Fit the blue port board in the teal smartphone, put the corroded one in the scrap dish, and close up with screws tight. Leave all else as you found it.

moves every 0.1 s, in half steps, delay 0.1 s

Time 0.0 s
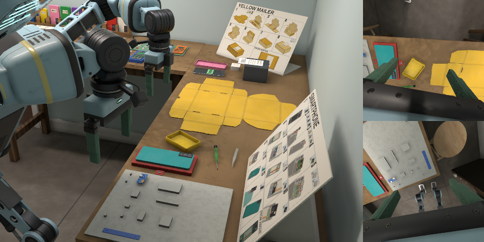C529 R469615419500600500460500409110e404574381 L489629533500600499540500592110e438574591

hold
R500492500e505510496 L500494500e497490499
R499476503e513518493 L500478500e492468496
R498462501e514512497 L500462500e490448495
R500456500e513500502 L500454500e490444495
R500460500e510494505 L500458500e494446494
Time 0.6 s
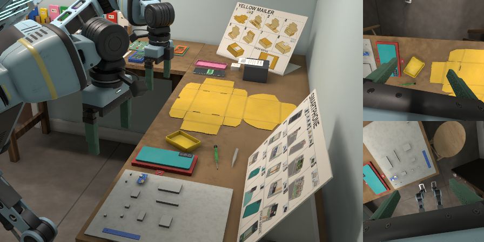C529 R468608419500600500460500409110e406576380 L489623533500600499540500592110e437568591

R501474502e510500505 L500472500e496458495
R502492499e510512503 Le499480496
hold
hold
hold
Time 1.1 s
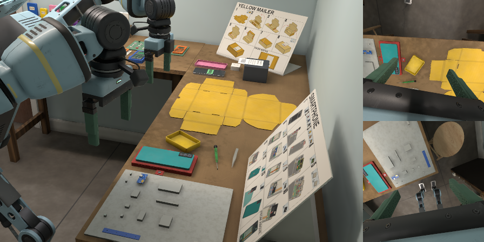C529 R469604419499600500459500409110e408577381 L489619533500600500540500591110e436559589

hold
hold
hold
L503500501499502498500
L504502505499506496500
L505502507499508496500
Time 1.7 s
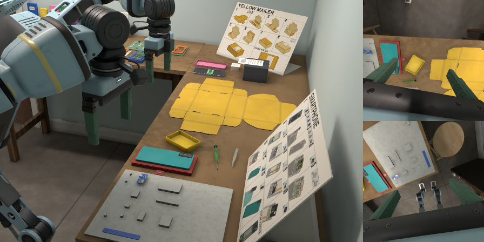C529 R469604419499600500460500409110e408577381 L489618533501600499542500591110e436559590

L505502509498510494500e491504510
L508502510497514492500e486504514
L510500511497518491500e486508515
L511502513496520489500e486512520
L512504515495522487500e483514523
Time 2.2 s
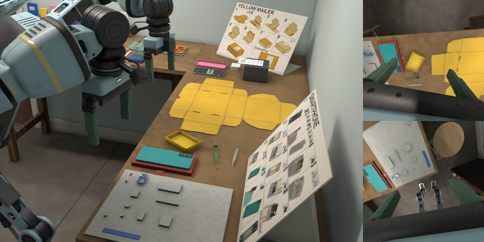C529 R469604419499600500460500409110e408577381 L491619536508600496553499585110e433561593

L514504514495524485500e483516523
L515502512496528482500e483520523
L516502509498532482500e483522523
L515504507497534480500e483528525
L517506505498538477500e483532525
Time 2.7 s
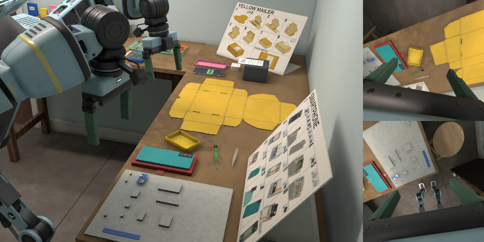C529 R469604419499600500460500409110e408577381 L495620539521597488573492568110e429566599

L518506502500542475500e485536524
L518504496501544472500e485538524
L518502490500546470500e488540521
L517502483503548467500e493544517
L517500475504550464500e495548517
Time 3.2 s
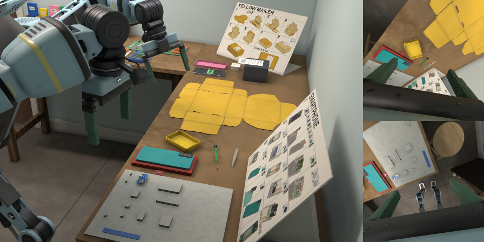C529 R469604419499600500460500409110e408577381 L500621538538589475590471533110e425576606

L513496466506554462500e498548513
L514490457508556457500e502554512
L515484448508556451500e508554506
L520474436507556442500e511554502
L529454426505552430500e518550498
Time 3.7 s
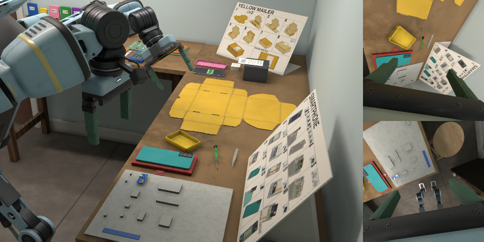C529 R469604419499600500460500409110e408577381 L504618526555571456574434485110e425590609

L536432422500546422500
L534412422496540417500e526544489
Re501500502 L524404424492534418500e526536484
L506398426490532419500e526526484
L484396425490534419500e527522482
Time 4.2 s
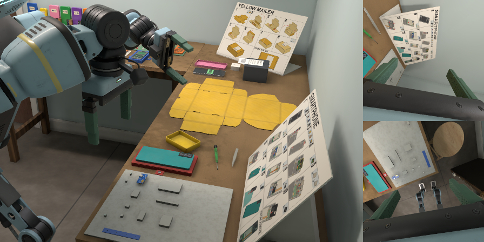C529 R469604419499600500460500409110e408577381 L511597505568522430500405470110e432603606

L463404426492534418500e529520479
L442408427494534417500e532518476
L422418430496536417500
L407430435500538415500
L397444443502536415500
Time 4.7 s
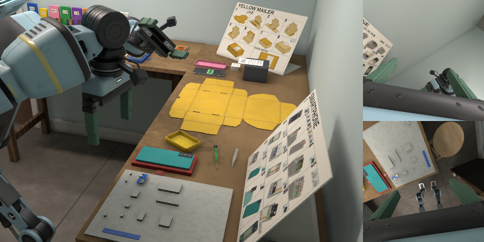C529 R469604419499600500460500409110e408577381 L495573484538473411425435488110e440609600

L388462448503536412500
L385484456505536413500
L387504463510536414500
L392526470512536415500
L403546477516536418500
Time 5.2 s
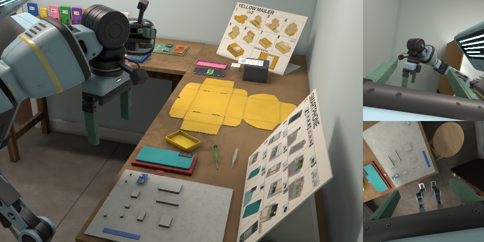C529 R469604419499600500460500409110e408577381 L464567472479471407402512518110e448608593

L414562484519536421500e526480472
L430576493521536422500e523474475
L448584502523534426500e520468474
L465588508526534429500e520470474
L482588515527532433500e519468474
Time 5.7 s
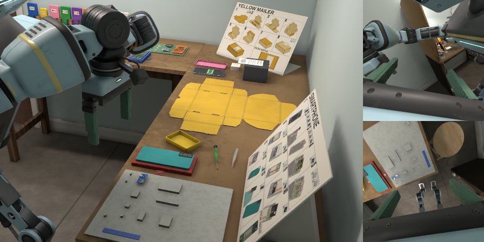C529 R469604419499600500460500409110e408577381 L445587470443518420445565553110e455602585

L497586522529528437500e515468476
L512576528532526440500e515470476
L524568532533524444500e515472476
L534562535533522448500e509470482
L539550539532520453500e507468483
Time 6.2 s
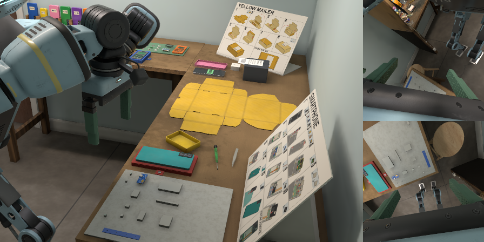C529 R469604419499600500460500409110e408577381 L447608477451569448502561579110e459594579

L544540540531516457500e505468483
L546530539531514461500e505472483
L546520539530512464500e502474489
L544512535527510467500e503474484
L542506534524508472500e500476489
